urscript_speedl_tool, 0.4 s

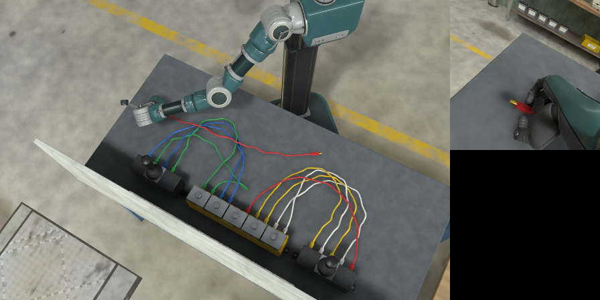R -472 1765 929, -24 96 12, 45 0 89, 12, tips 17 28 106, 18 66 107, 6 44 74, -10 40 66, -21 39 60. Base. Camera 1760, -8 92 38, 100 9 0

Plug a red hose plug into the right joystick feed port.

speedl(in_tool([0.003, -0.002, -0.004, 0.00, 0.00, 0.00]), a=5)
rq_move(229)
set_thumb([0.000, 0.009, 0.000])
set_index([-0.001, -0.008, 0.000])
set_middle([0.000, 0.000, 0.000])
set_ring([0.000, 0.000, 0.000])
set_little([0.000, 0.000, 0.000])
set_base([0.000, 0.000, 0.000])
